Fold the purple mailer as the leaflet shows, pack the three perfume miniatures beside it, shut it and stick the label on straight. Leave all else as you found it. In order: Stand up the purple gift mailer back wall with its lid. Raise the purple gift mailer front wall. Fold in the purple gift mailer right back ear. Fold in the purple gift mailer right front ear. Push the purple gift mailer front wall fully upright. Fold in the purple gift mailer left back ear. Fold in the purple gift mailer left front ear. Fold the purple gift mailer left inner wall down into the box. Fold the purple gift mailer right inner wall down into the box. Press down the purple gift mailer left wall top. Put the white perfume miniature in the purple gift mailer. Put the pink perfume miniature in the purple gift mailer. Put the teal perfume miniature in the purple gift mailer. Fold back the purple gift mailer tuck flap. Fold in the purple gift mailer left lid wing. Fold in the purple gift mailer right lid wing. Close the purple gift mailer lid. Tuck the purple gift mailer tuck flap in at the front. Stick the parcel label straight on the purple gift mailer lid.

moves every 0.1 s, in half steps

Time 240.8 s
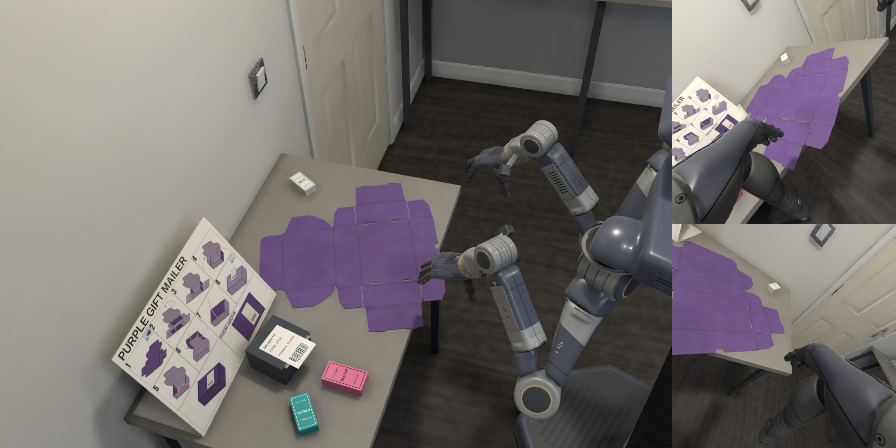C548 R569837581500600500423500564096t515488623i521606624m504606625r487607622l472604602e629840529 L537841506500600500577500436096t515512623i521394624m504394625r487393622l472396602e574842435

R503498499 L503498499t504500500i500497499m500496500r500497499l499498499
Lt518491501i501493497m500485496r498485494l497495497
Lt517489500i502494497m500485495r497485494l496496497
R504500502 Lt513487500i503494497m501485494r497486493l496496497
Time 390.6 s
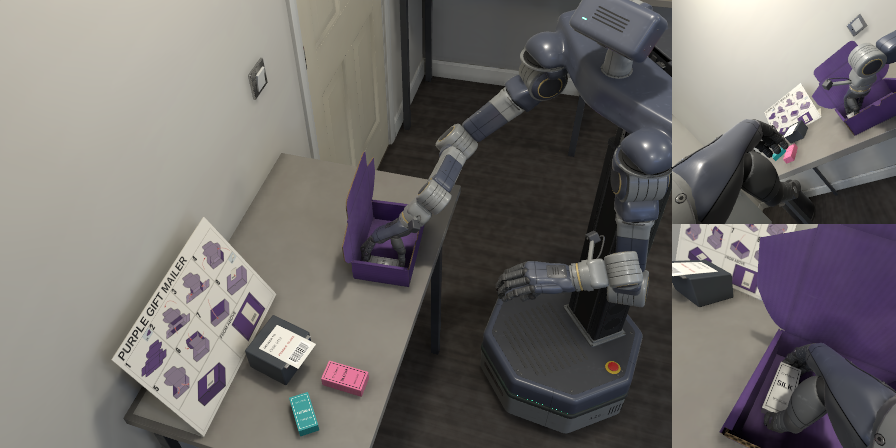C548 R498871548490593464404500527074t516505624i521594625m504594625r487594622l472605602e556844632 L570829490443582506581557491050t515485625i521421625m504420625r488419621l472418609e646865515

Rt500499500i500501500m500501500r500501500
Rt500498500i500502500m500502500r499502500l500502499
Rt500497500i500503500m500504500r499504500
Rt500496500i500504500m500505500r500505500
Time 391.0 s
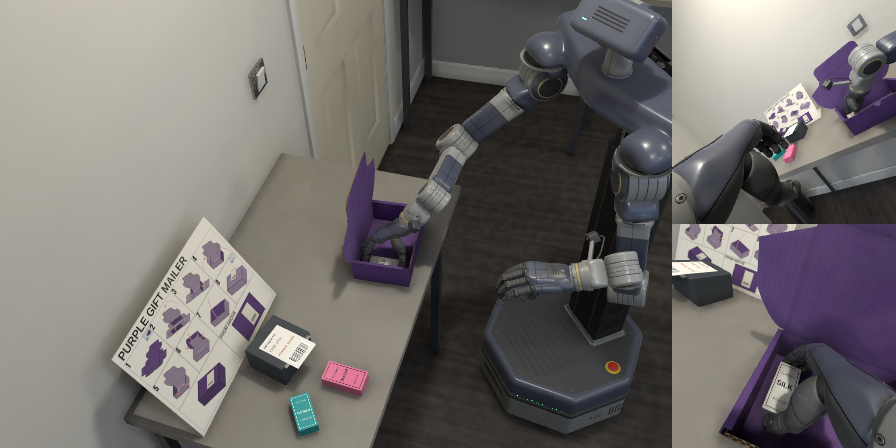C548 R498871548490593464404500527080t516502624i521597625m504597625r487597622l472605602e556844632 L570829490443582506581557491050t515485625i521421625m504420625r488419621l472418609e646865515

Rt500493500m500502500r500502500l500499500
R502498501i500499500l500499501
R502494501i500499500m500499500
R502476501t499500500i500499500l500499501
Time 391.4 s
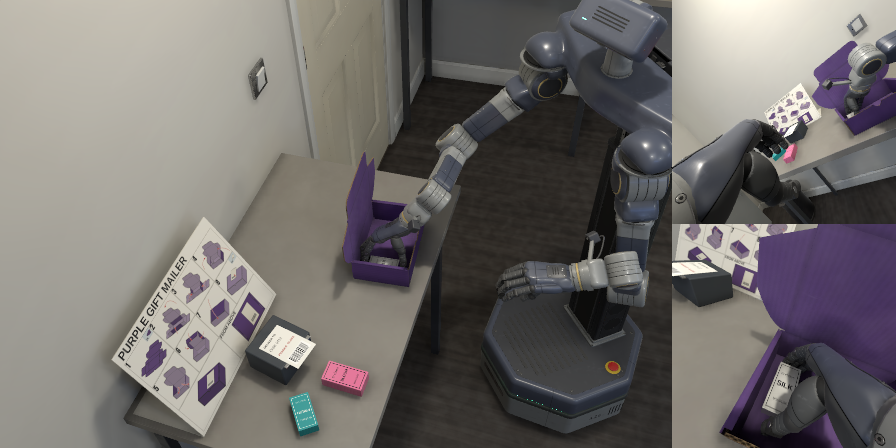C548 R499870548490593464404500527087t516495624i521597625m504598625r487598622l472604602e556844632 L570829490443582506581557491050t515485625i521421625m504420625r488419621l472418609e646865515

R502452501l500497502
R502434501r501500500l500496502
R502424501l500496502e474466491
R502418501e470460489
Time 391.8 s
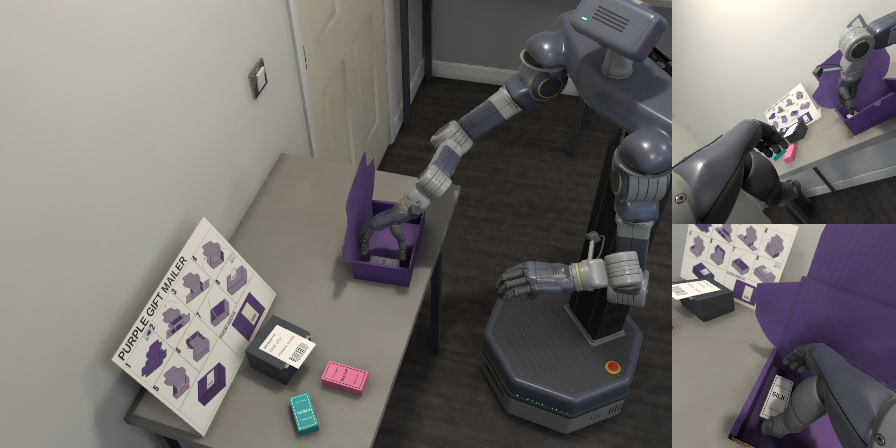C548 R498855548489593464404500527086t515496624i521597625m504598625r488598622l472600605e552839630 L570829490443582506581557491050t515485625i521421625m504420625r488419621l472418609e646865515

R501420503e473462486
R501450503l500499501
R502482501
hold
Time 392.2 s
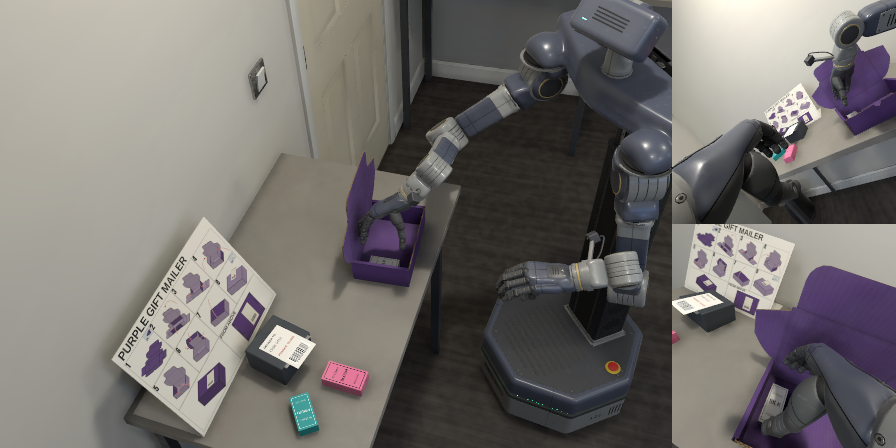C548 R499847548490593464404500527086t515496624i521597625m504598625r488598622l472598605e548834628 L570829490443582506581557491050t515485625i521421625m504420625r488419621l472418609e646865515

hold
R521472531504492511500
R540446559506482522500
R550444576506476522500
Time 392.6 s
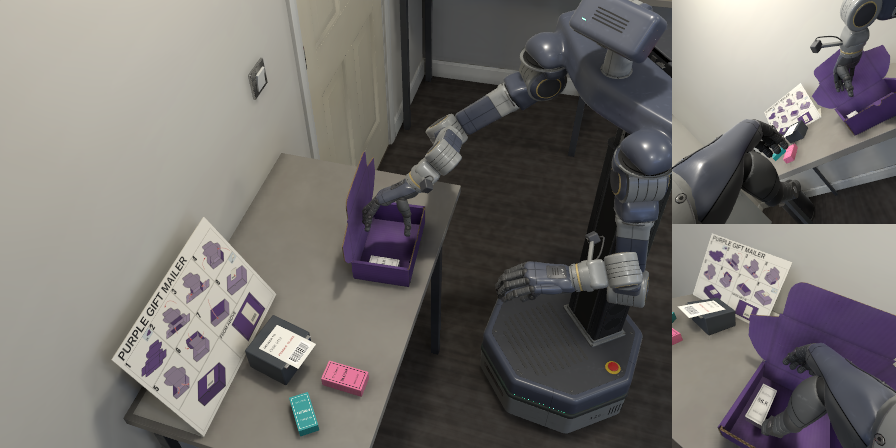C548 R503840556483592465402489519086t515496624i521597625m504598625r488598622l472598606e549835634 L570829490443582506581557491050t515485625i521421625m504420625r488419621l472418609e646865515

R554458582507472518500e519518582
R555470585506470516500e531522590
R554478587505468513500e545528592
R550484590504466511500e559532594
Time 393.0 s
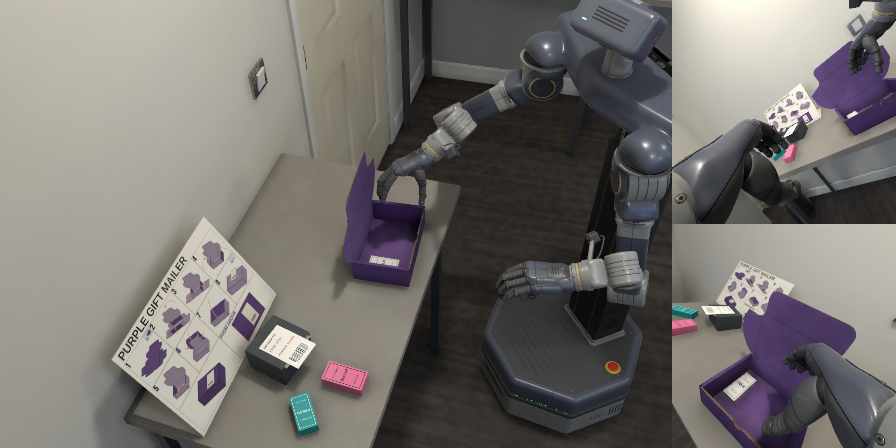C548 R514833574480591465403477496086t515496624i521597625m504598625r488598622l472598606e556841653 L570829490443582506581557491050t515485625i521421625m504420625r488419621l472418609e646865515

R549488593504466511500e577534593
R543488595504466515500e597536588
R538488597506468522500e615536576
R531490599508470527500
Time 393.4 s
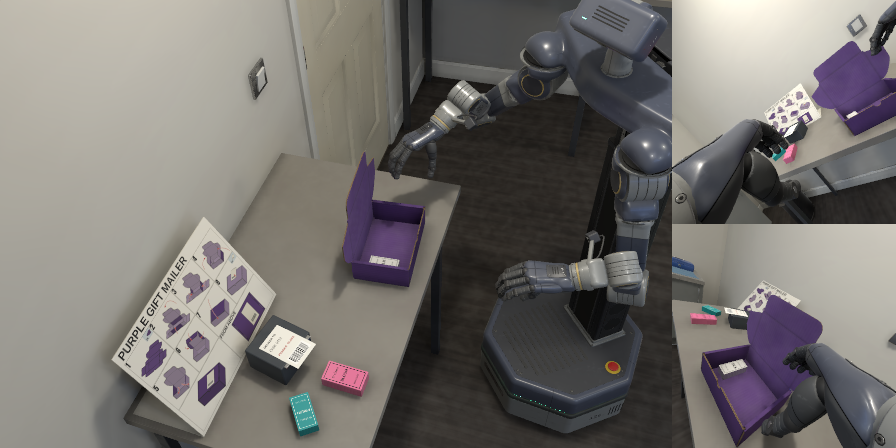C548 R522831592478590463409467474086t515496624i521597625m504598625r488598622l472598606e576849672 L570829490443582506581557491050t515485625i521421625m504420625r488419621l472418609e646865515

R521490601510470528500
R512492601509472530500
R505494603511474531500e610526493
R502494606511472531500e576532466
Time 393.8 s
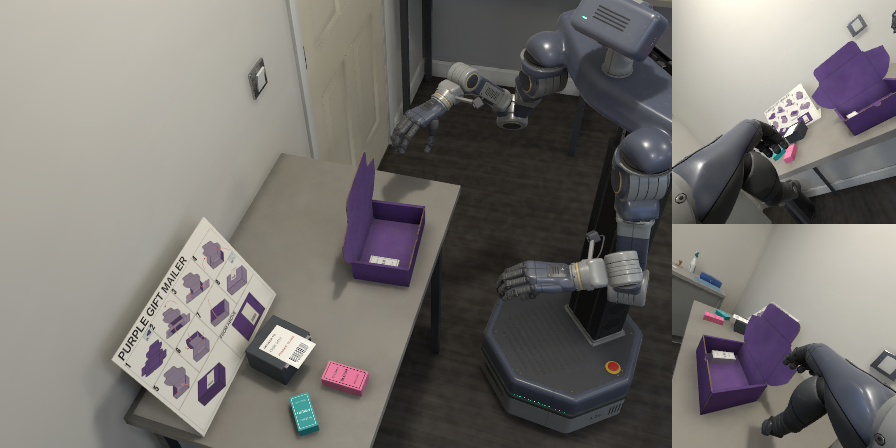C548 R524829617464585463429449452086t515496624i521597625m504598625r488598622l472598606e604855676 L570829490443582506581557491050t515485625i521421625m504420625r488419621l472418609e646865515

R501494598509472530500e539530456
R502496560505482519500e512518473
hold
R502500501
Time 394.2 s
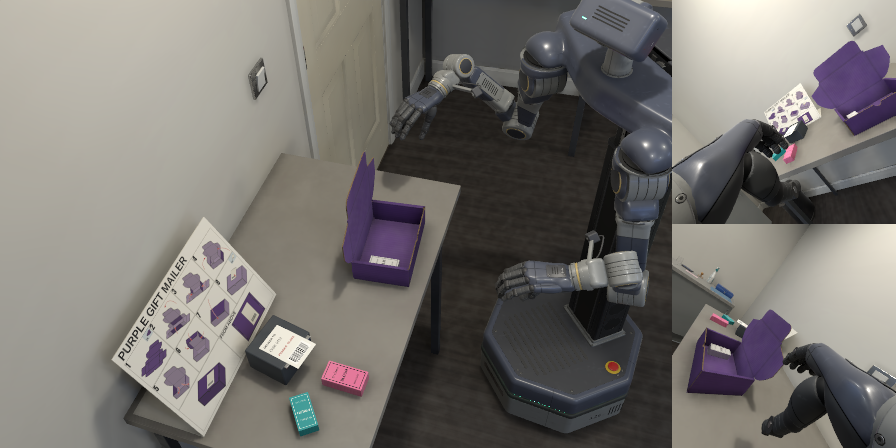C548 R524828627458582460441442444086t515496624i521597625m504598625r488598622l472598606e609860670 L569829490443582506582557491050t515485625i521421625m504420625r488419621l472418609e646865515

hold
hold
hold
R504500500
hold
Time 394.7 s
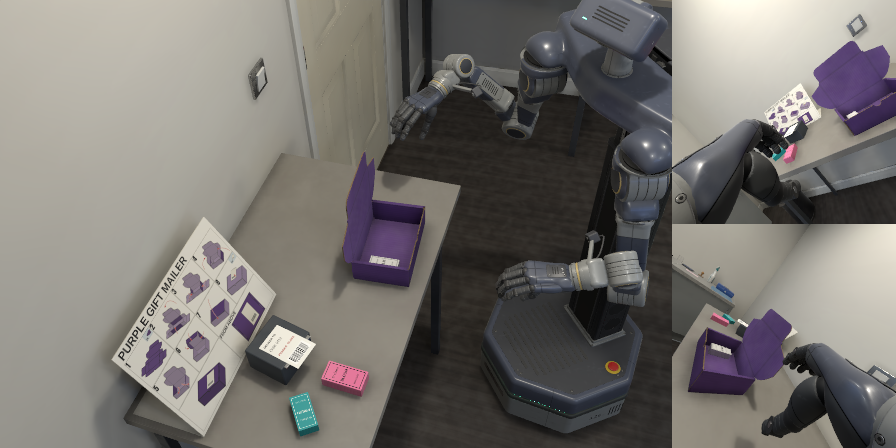C548 R524829627459582461440443444086t515496624i521597625m504598625r488598622l472598606e609859670 L570829490443582506581557491050t515485625i521421625m504420625r488419621l472418609e646865515

hold
hold
B500502497
B501509488
B502520476
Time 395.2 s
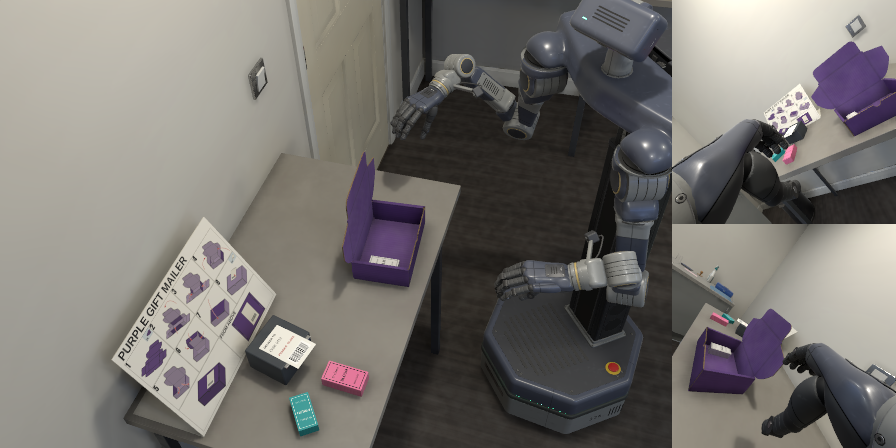C548 R524829628458582461440443444086t515496624i521597625m504598625r488598622l472598606e610860669 L569829490443582507581557490050t515485625i521421625m504420625r488419621l472418609e646865513

B504531463
B505540452
B507548443
B508554435
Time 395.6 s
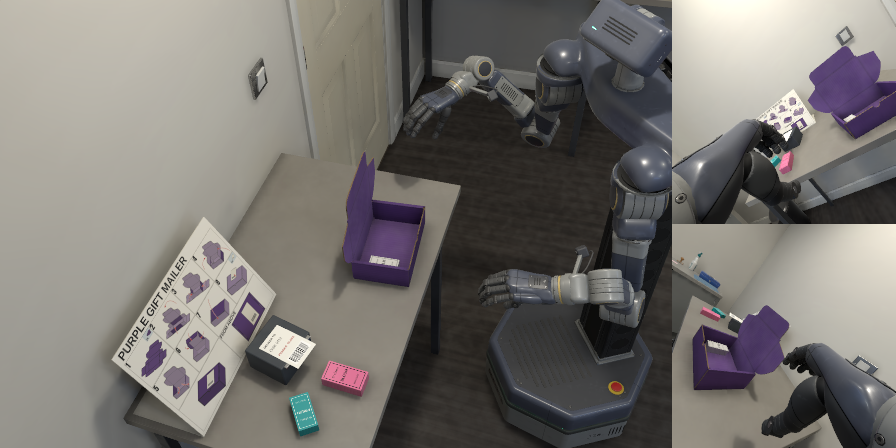C548 R534828628453582467433443453086t515496624i521597625m504598625r488598622l472598606e624860657 L558829485445582515579557479050t515485625i521421625m504420625r488419621l472418609e638865498

B509558429
B510560425
B511561424
B510561425
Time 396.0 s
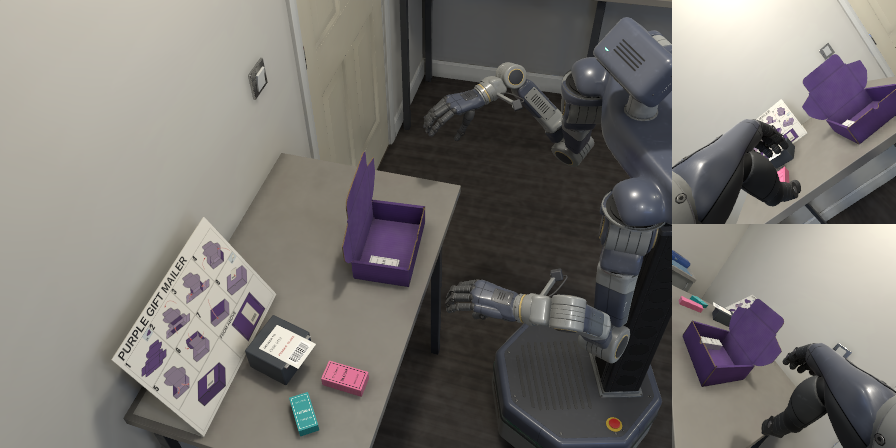C548 R546828626448582477425443467086t515496624i521597625m504598625r488598622l472598606e642860634 L542829481449582525573557464050t515485625i521421625m504420625r488419621l472418609e620865476

B509558429
B509554434
B508548441
B506541450
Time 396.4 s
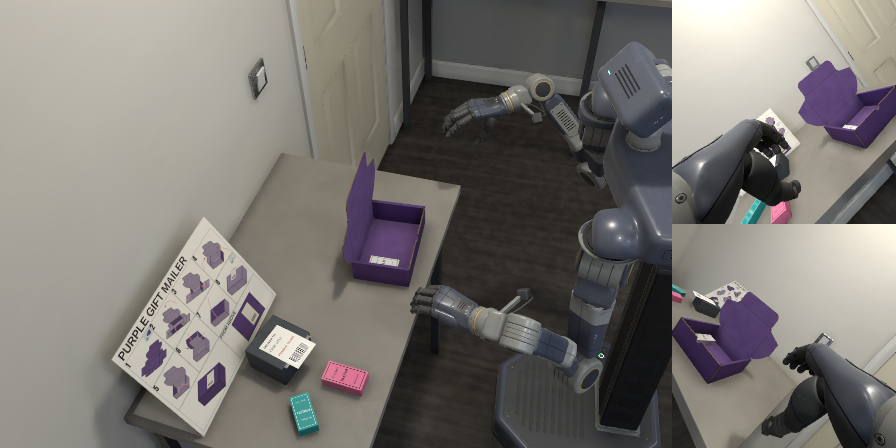C548 R559828620444582490419443485086t515496624i521597625m504598625r488598622l472598606e653860610 L522829481456582537563557448050t515485625i521421625m504420625r488419621l472418609e600865460

B504532461
B502522473
B501511486
hold
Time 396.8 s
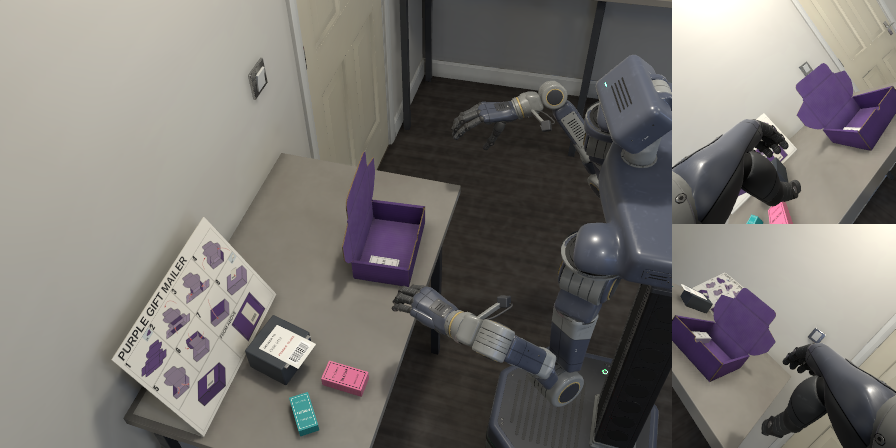C548 R564828618443582495418443492086t515496624i521597625m504598625r488598622l472598606e657860599 L514829482459582540558557442050t515485625i521421625m504420625r488419621l472418609e590865454

hold
hold
hold
hold
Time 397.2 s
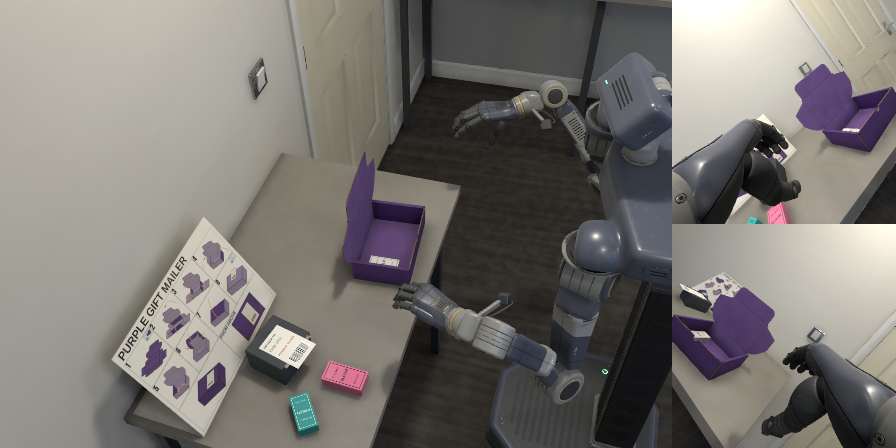C548 R564829619443582495418443493086t515496624i521597625m504598625r488598622l472598606e657860600 L515829483459582540558557442050t515485625i521421625m504420625r488419621l472418609e590865454

L473514488488518503500t500505500i500496500m500496500r500497500l501496500
L444530482474538508500t500513500i500487500m500488500r500488500l500488498
L433538479471546511500m500488500
L433538477469544511500
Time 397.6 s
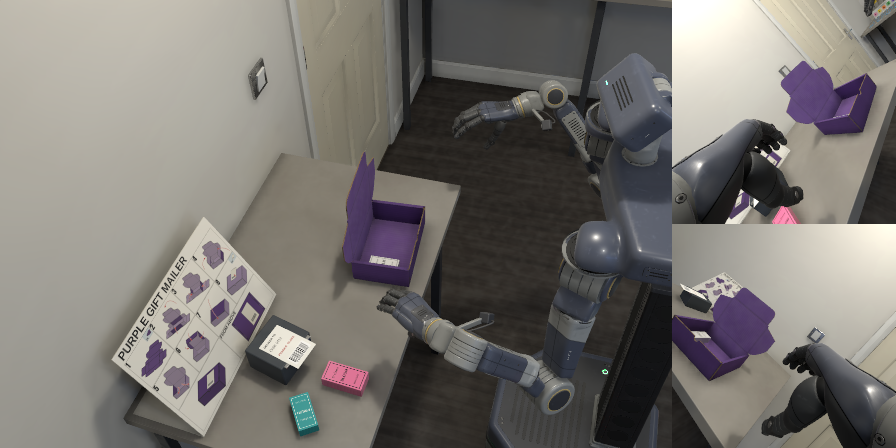C548 R564829618443582495418443493086t515496624i521597625m504598625r488598622l472598606e657860600 L505834479464586536540550423070t515495625i521410625m504410625r488410621l472408608e581860445

L437536475469544511500
L439534475469544511500
L439534475469544511500t500501500
L438536477469544511500
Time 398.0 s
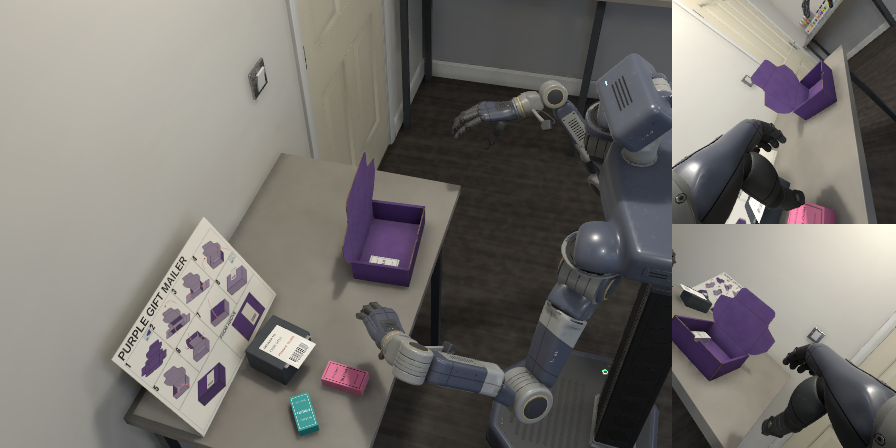C548 R564828618443582495418443493086t515496624i521597625m504598625r488598622l472598606e657860599 L491843473469591527508531405075t515498624i521408625m504408625r488408621l472406607e566848436

L437536479472544510500
L439536480472544510500
L440536478469542511500
L442534477471540511500
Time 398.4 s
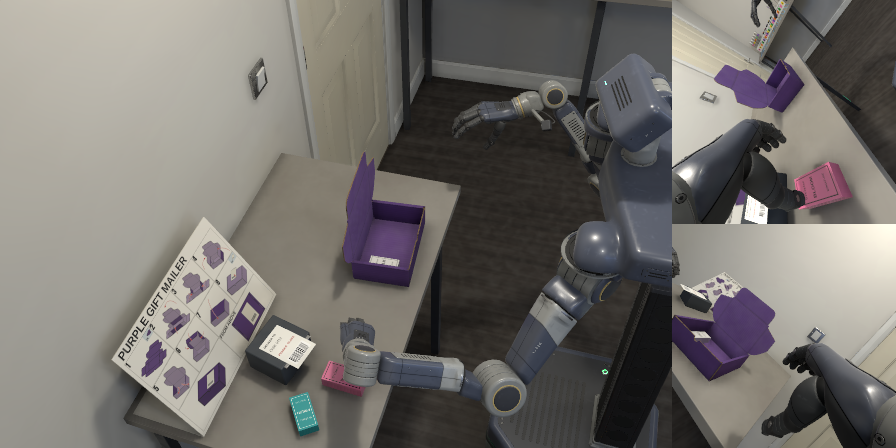C548 R564828618443582495418443493086t515496624i521597625m504598625r488598622l472598606e657860599 L477851468470594517474509404076t515499625i521408625m504408625r488408621l472406607e551833434

L465520485482526507500
hold
L503498499499500502500
hold
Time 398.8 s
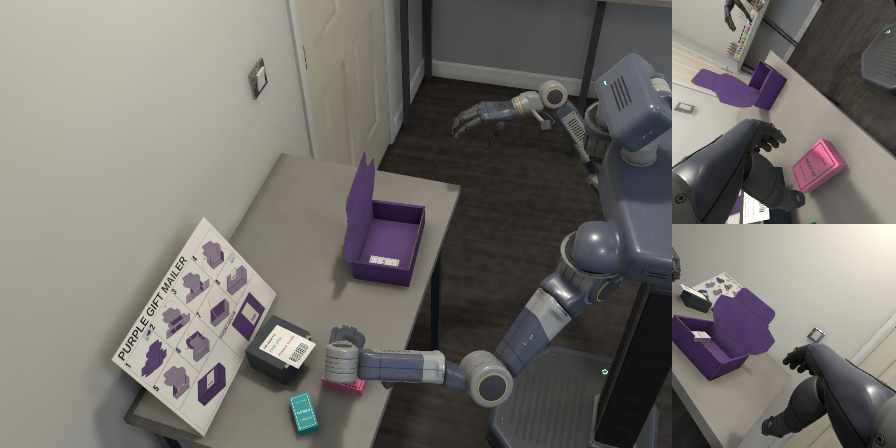C548 R564828618443582495418443493086t515496624i521597625m504598625r488598622l472598606e657860599 L472854466469594513463500407076t515499625i521408625m504408625r488408621l472406607e546828435

hold
hold
hold
L504498502
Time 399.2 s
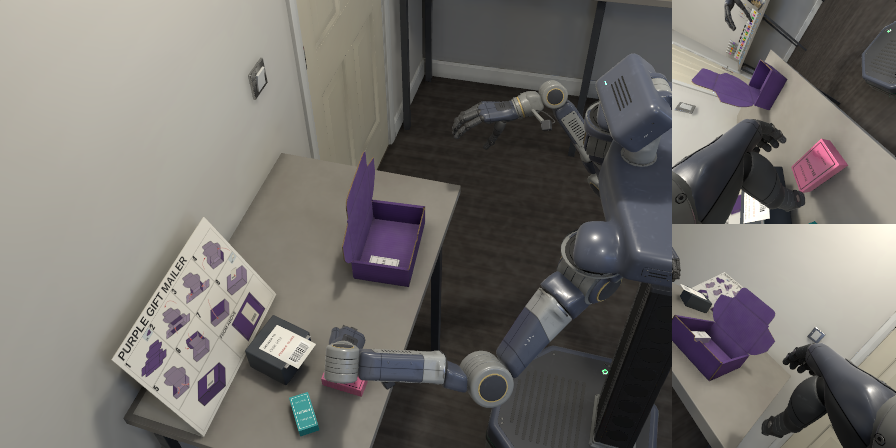C548 R564829618443582495418443493086t515496624i521597625m504598625r488598622l472598606e657860599 L472854466468594513463500407076t515499625i521408625m504408625r488408621l472406607e547828435

hold
hold
hold
L503530499
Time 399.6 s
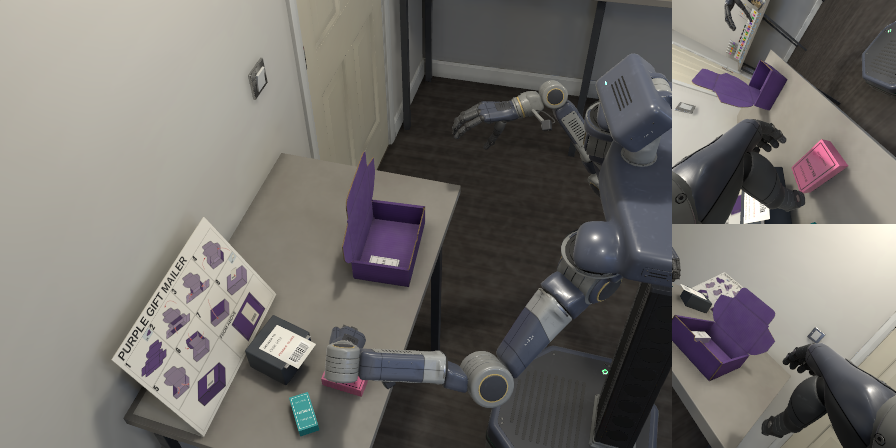C548 R564828618443582495418443493086t515496624i521597625m504598625r488598622l472598606e657860599 L472854466468594513463500407076t515499625i521408625m504408625r488408621l472406607e547828435

L503558497
L503564497e513520501
L503556499
L503548499
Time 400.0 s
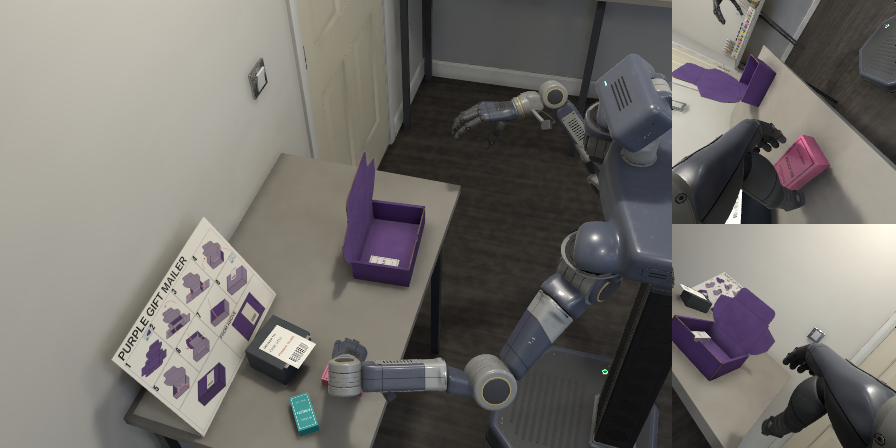C548 R564829618443582495418443493086t515496624i521597625m504598625r488598622l472598606e657860600 L473866466468594513463500407076t515499625i521408625m504408625r488408621l472406607e549832436

L504542500
L504524502
L502508501
hold
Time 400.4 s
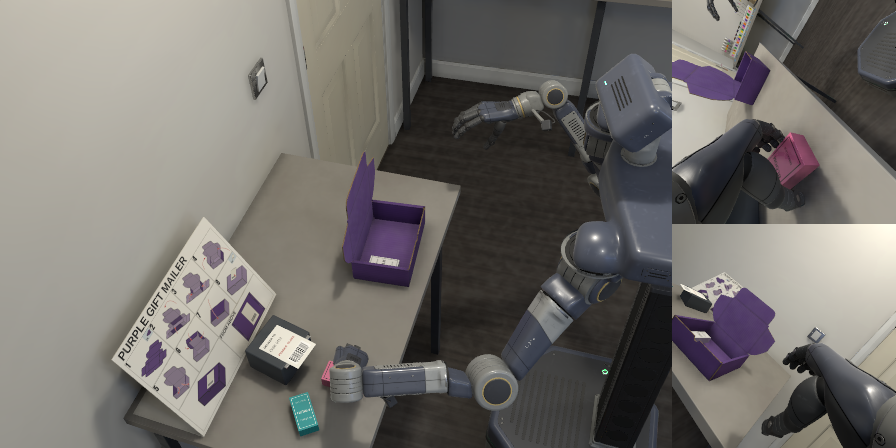C548 R564828618443582495418443493086t515496624i521597625m504598625r488598622l472598606e657860600 L473873466469594513463500407076t515499625i521408625m504408625r488408621l472406607e550834437

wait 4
L503496499
hold
hold
hold
Lt500496500i500505500m500505500r500506500l501511502
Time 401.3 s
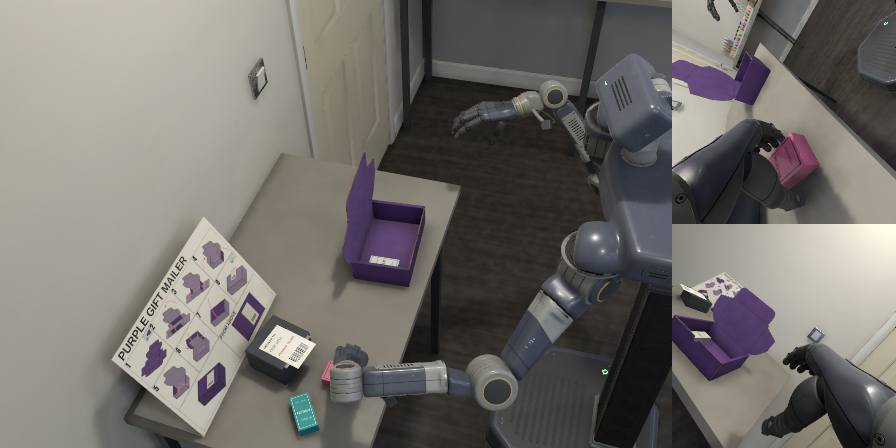C548 R564828618443582495418443493086t515496624i521597625m504598625r488598622l472598606e657860600 L473872466468594513463500407076t515499625i521408625m504408625r488408621l472406607e550834437

hold
Lt500496500i500505500m500505500r500505500
Lt500496500i500505500m500505500r500505500l500505500
Lt500496500i500505500m500505500r500505500l500505500
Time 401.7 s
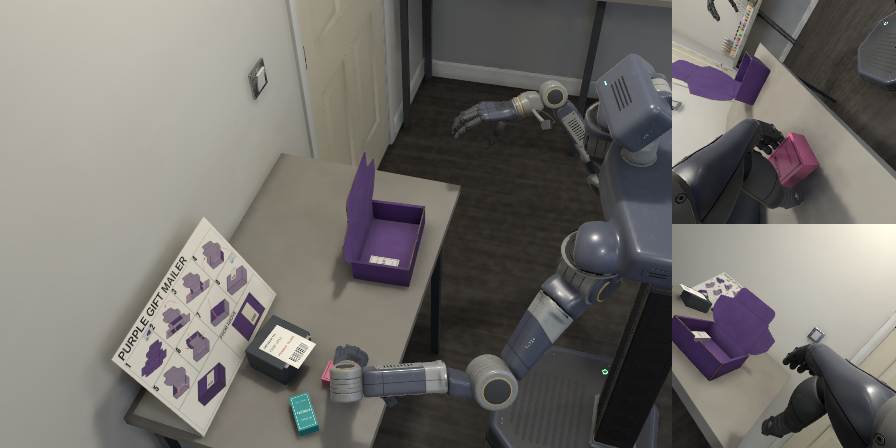C548 R564828618443582495418443493086t515496624i521597625m504598625r488598622l472598606e657860600 L473872466468594513463500407067t515495625i521414625m504413625r488414621l473417609e550834437

Lt500496500i500505500m500505500r500505500l500504500
Lt500496500i500505500m500505500r499505500l500505500
Lt500496500i500505500m500505500r499505500l500505500
Lt500496500i500505500m500505500r500505500l500505500
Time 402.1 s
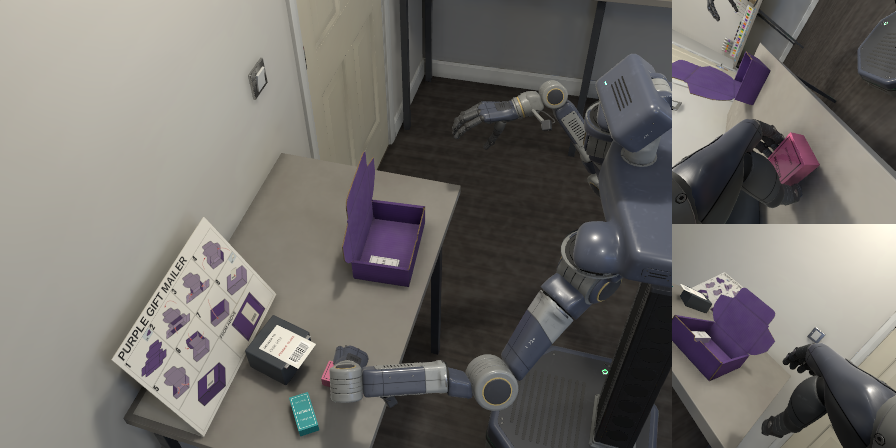C548 R564828618443582495418443493086t515496624i521597625m504598625r488598622l472598606e657860600 L473872466468594513463500407054t515489625i521421625m504420625r487421621l473425609e550834437

Lt500495500i500505500m500505500r500505500l500505500
Lt500495500i500505500m500505500r500505500l500505500
Lt500499500i500501500m500499500r500499500l500501500
Lt500494500i500501500m500499500r501500500l500497500
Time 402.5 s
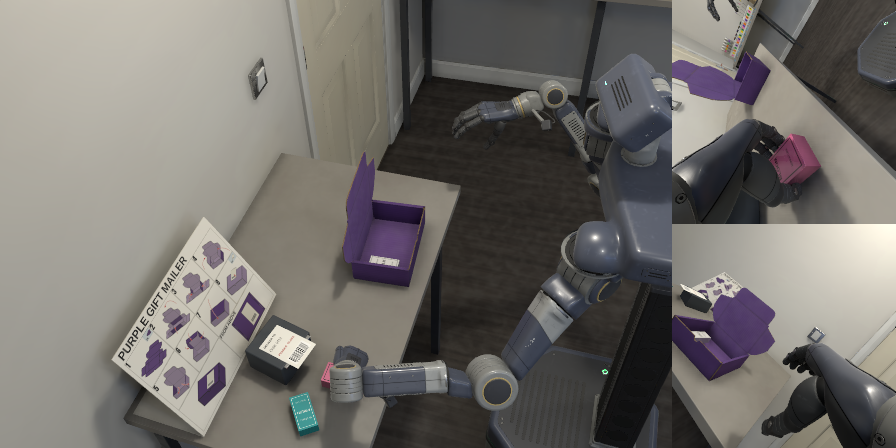C548 R564828618443582495418443493086t515496624i521597625m504598625r488598622l472598606e657860600 L473872466468594513463500407049t515489625i521424626m504424625r487425622l473430609e550834437

Lt500489499i500503499m500501499r500501500
Lt500487498i500506499m500503499
hold
L502482501t500488498i500508499m500505499l500501500
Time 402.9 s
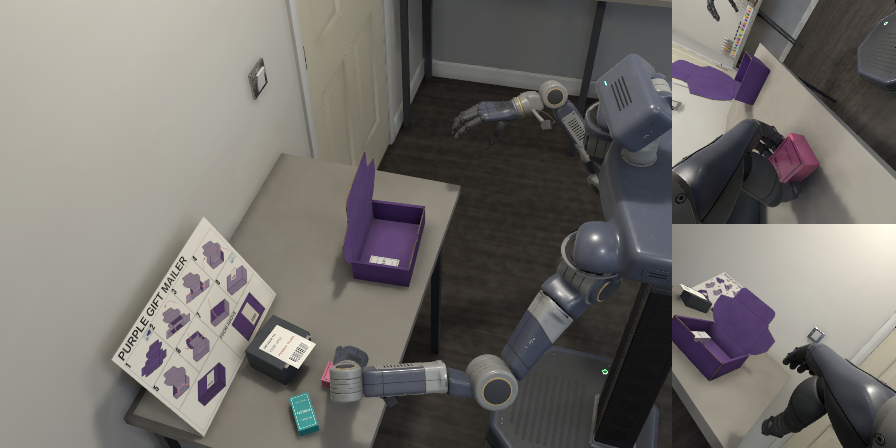C548 R564828618443582495418443493086t515496624i521597625m504598625r488598622l472598606e657860600 L473872466468594513463500407048t516486624i521424625m504423625r487424622l473427609e550834437

L504452502t500488499
L507436518498502499500
L513438549495506498500m500504500
L522452579493508497500
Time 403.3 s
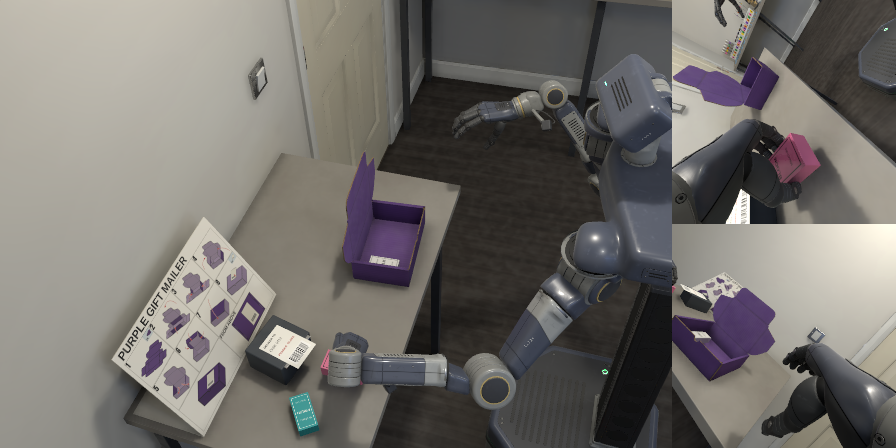C548 R564828618443582495418443492086t515496624i521597625m504598625r488598622l472598606e657860600 L474861470470595512461499408048t516487624i521424625m504424625r487424622l473427609e548832437

L528466595491508496500e485498524
L534476602491510496500e486500527
L537478601491510500500e486504531
L539480600490508502500e487506534
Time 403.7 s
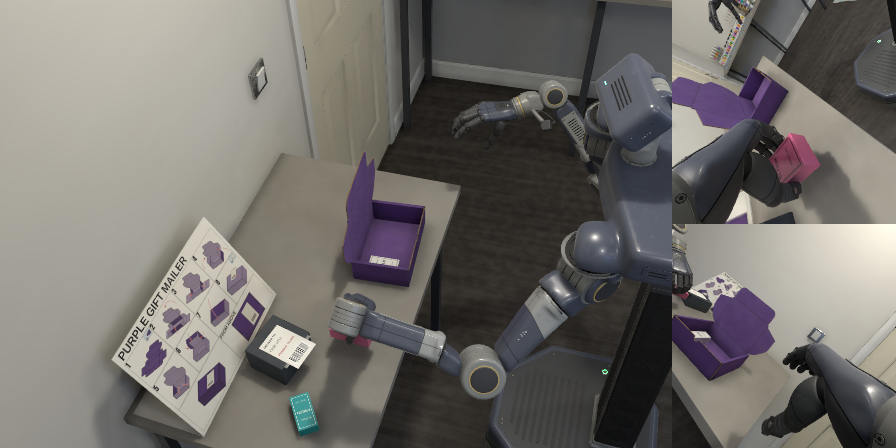C548 R564829618443582495418443493086t515496624i521597625m504598625r488598622l472598606e657860599 L479856489472596507456494410048t516487624i521424625m504424626r487424622l473427609e545832443

L542478599491506505500e487504534
L542480599493506506500e487502534
L543480597496506509500
L543482597498504510500
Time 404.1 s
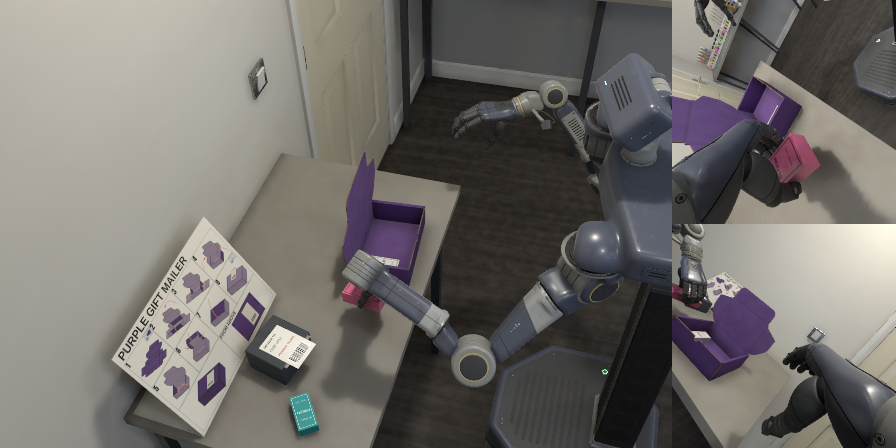C548 R564829618443582495418443493086t515496624i521597625m504598625r488598622l472598606e657860599 L489852514468595502452486414048t516487624i521424625m504424626r487424622l473427609e542833451

L543484597500502511500
L542486599502500510500
L542488599505498509500
L540490598508494506500
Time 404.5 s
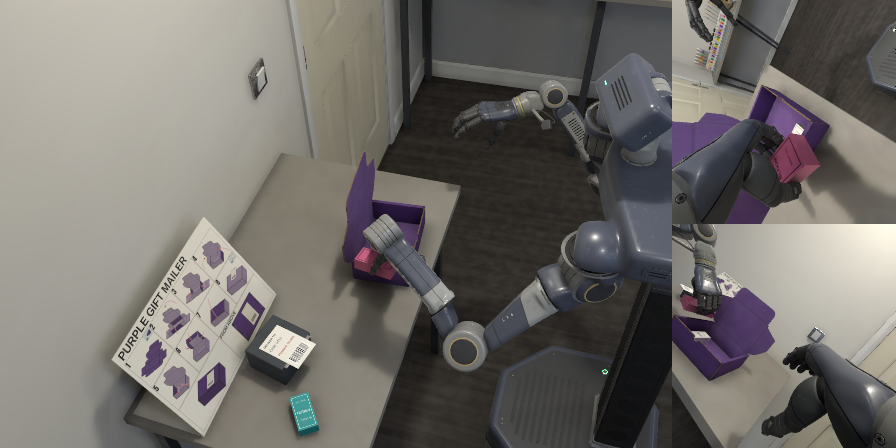C548 R564829618443582495418443493086t515496624i521597625m504598625r488598622l472598606e657860599 L496849533462592503452483414048t516487624i521424625m504424626r487424622l473427609e540834460

L537492599510490502500e493498547
L535496600511488500500e494498548
L533500600512484497500e498502554
L533506600515480491500e504506556
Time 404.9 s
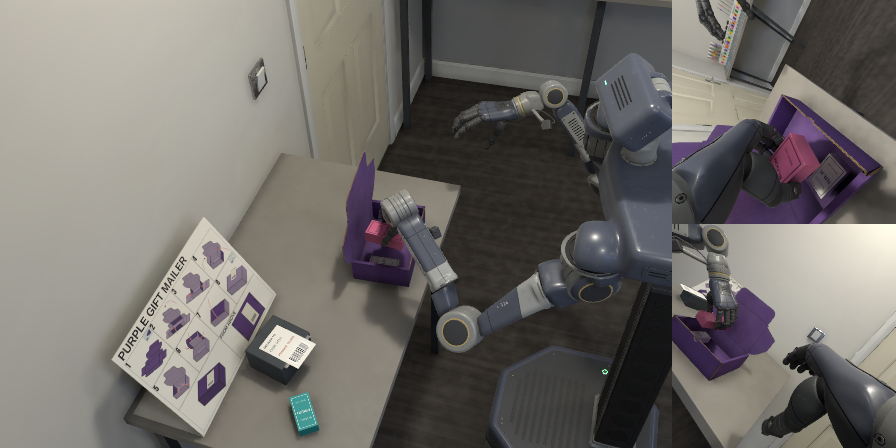C548 R564829618443582495418443493086t515496624i521597625m504598625r488598622l472598606e657860599 L504848558461592506461490408048t516487624i521424625m504424626r487424622l473427609e539834472

L531510599516478488500e507504558
L524508574512482488500
L512502533508490492500
Lt499487499i499507499r501503499
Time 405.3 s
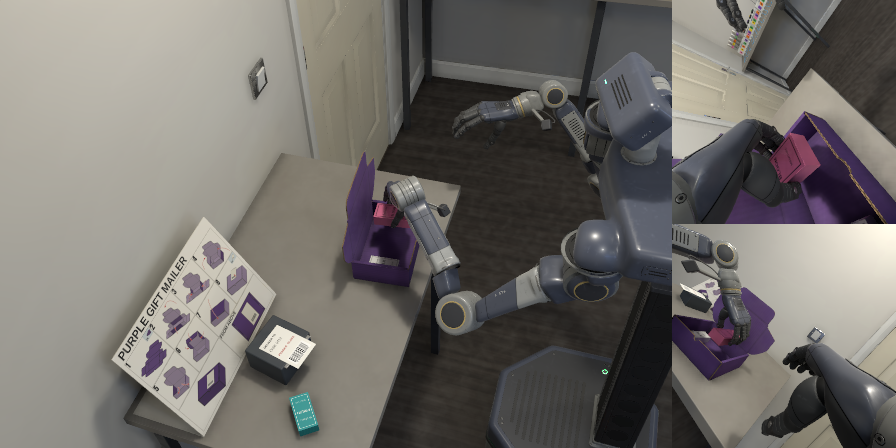C548 R564829619443582495418443493086t515496624i521597625m504598625r488598622l472598606e657859599 L509850574467594509473500404048t516487624i521424625m504424626r487424622l473427609e540835481

hold
hold
hold
hold
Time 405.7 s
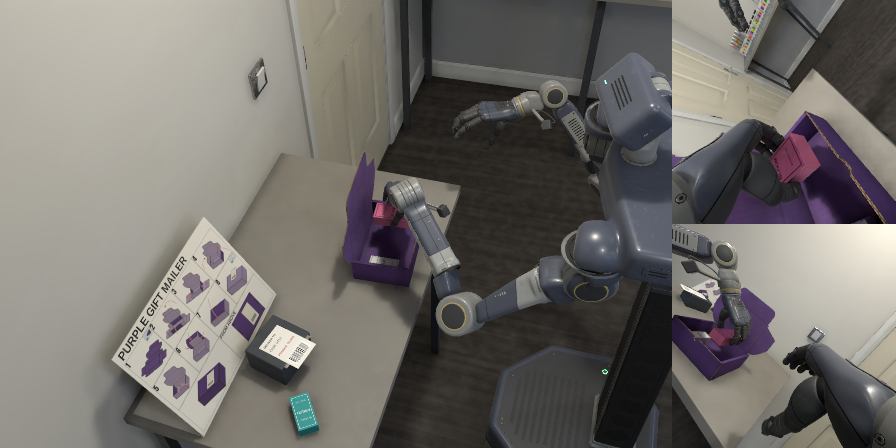C548 R564829619443582495418443493086t515496624i521597625m504598625r488598622l472598606e657860599 L509850574467594510473501404048t515487625i521424625m504424626r488425621l473427609e540835481

L502500496
hold
hold
Lt499487498r500501500
hold
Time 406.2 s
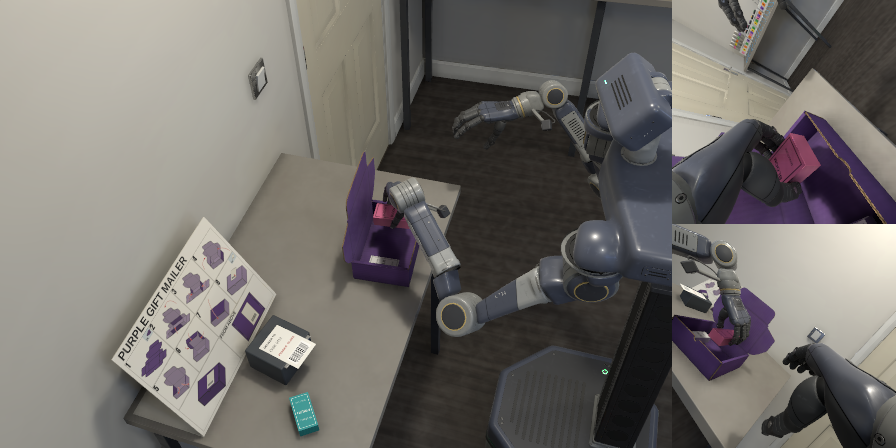C548 R564829619443582495418443493086t515496624i521597625m504598625r488598622l472598606e657860599 L509850574467594510473501404048t515487625i521424625m504424626r488424621l473427609e540835480

L502502496
L504522495
L504544495
L503558497
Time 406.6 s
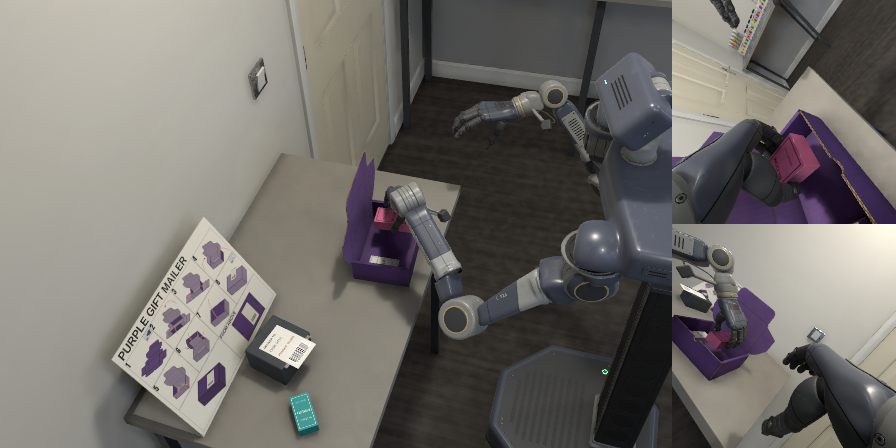C548 R564829619443582495418443493086t515496624i521597625m504598625r488598622l472598606e657860599 L509854574468594510473500404048t515487624i521424625m504424626r488424622l473427609e542838479

L502560496
L502558496
L501550498
L503538499
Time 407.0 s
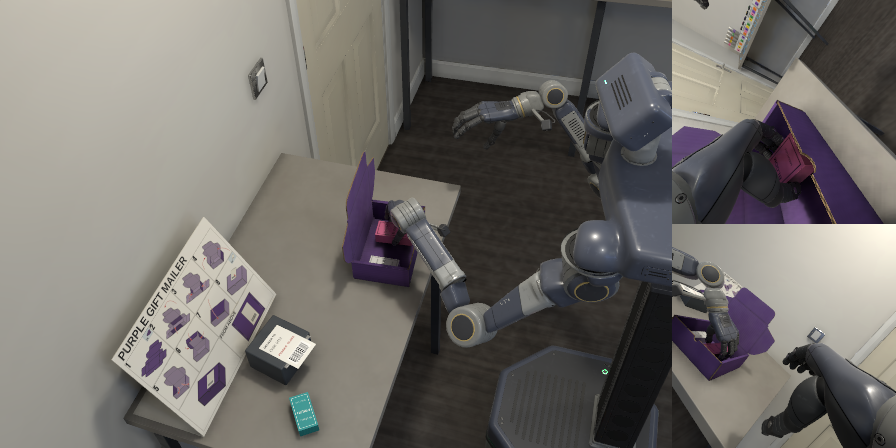C548 R564829619443582495418443493086t515496624i521597625m504598625r488598622l472598606e657859599 L509868573467594510473501404048t515487624i521424625m504424626r488424622l473427609e547843478

L503524497
L502510496
L501502498
hold
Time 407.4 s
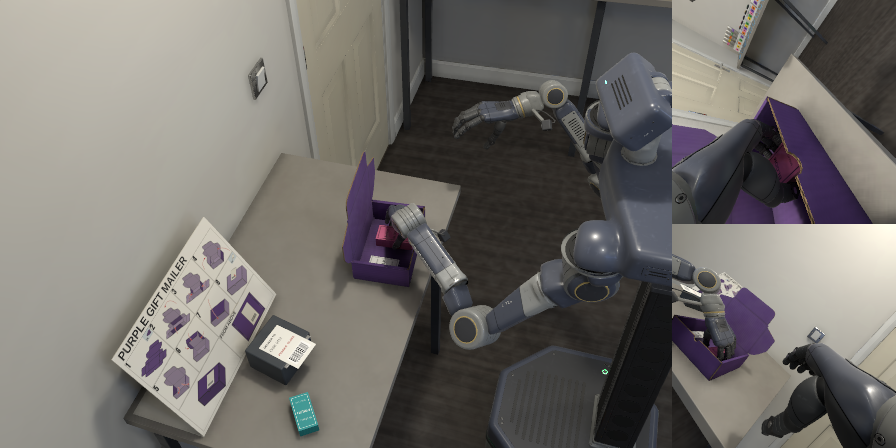C548 R564829619443582495418443493086t515496624i521597625m504598625r488598622l472598606e657859599 L509872573467594510473501404049t515488624i521424625m504424626r488424622l473427609e548845478

hold
Lt500490499i500505499m500503499
Lt500497500i500502500m500501500r500501500
Lt500501500i500499500m500499500r500499500l500499500
Lt500502500i500498500m500498500r500497500l500497500
Lt500503500i500496500m500496500r500496500l500496500
Lt500504500i500496500m500495500r500495500l500495500
Lt500504500i500493500m500493500r500493500l500488500
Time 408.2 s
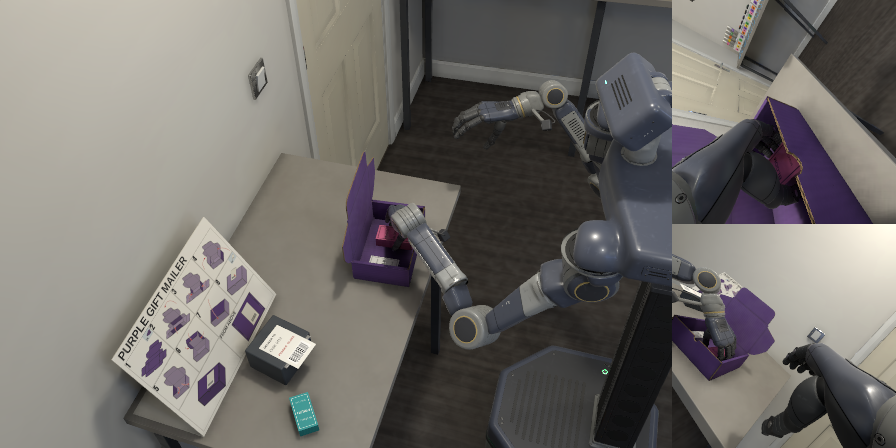C548 R564829619443582495418443493086t515496624i521597625m504598625r488598622l472598606e657860599 L509872573467594510473501404057t515491624i521420625m504419626r488419622l472422609e548845478

Lt500501500i500495500l500490500
hold
Ll500498500
L502494496t500499500
L502476496
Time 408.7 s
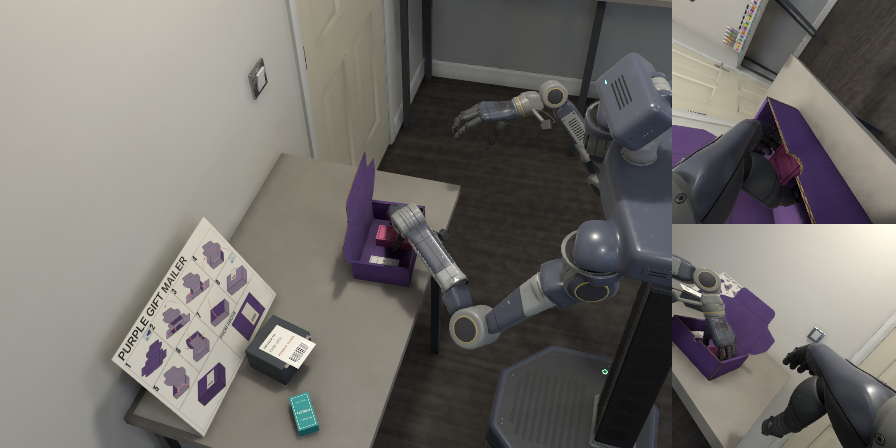C548 R564829619443582495418443493086t515496624i521597625m504598625r488598622l472598606e657859599 L509871573467594510473500404061t515492624i521416625m504415625r488415622l472412609e548845478

L501454498
L503434499e473470506
L503424499
L501418498
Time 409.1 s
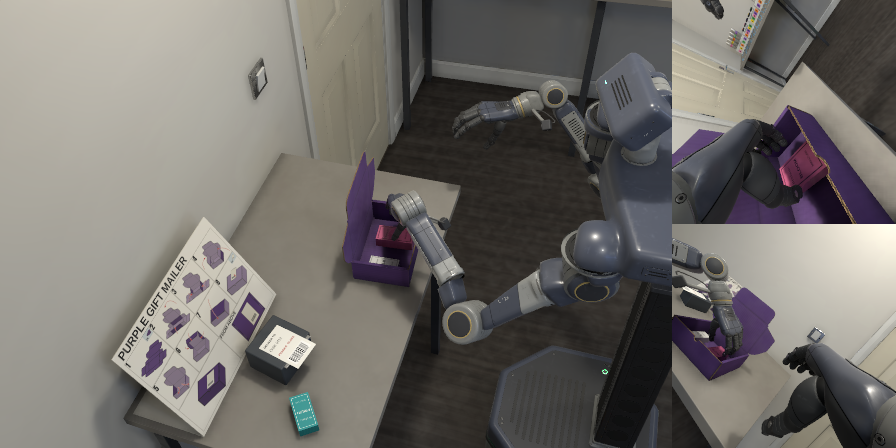C548 R564829619443582495418443493086t515496624i521597625m504598625r488598622l472598606e657860599 L509859573467594510473500404061t515491624i521416625m504415625r488415622l472412609e543839479

L501420498
L501448498
hold
hold
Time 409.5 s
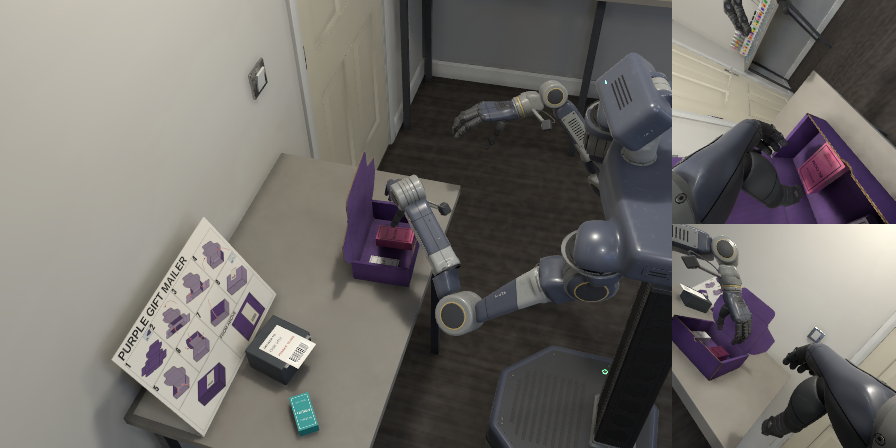C548 R564829619443582495418443493086t515496624i521597625m504598625r488598622l472598606e657860599 L509848573467594510473501404061t515491624i521416625m504415625r488415622l472412609e540834481

hold
L490500454499496506500t500508500i500491500m500492500r500492500l500493498
L478502410497494512500t500517500i500483500m500483500r500487500l500486495
L474500390499492513500t500519499i500483500m500481500r500484500l500485493
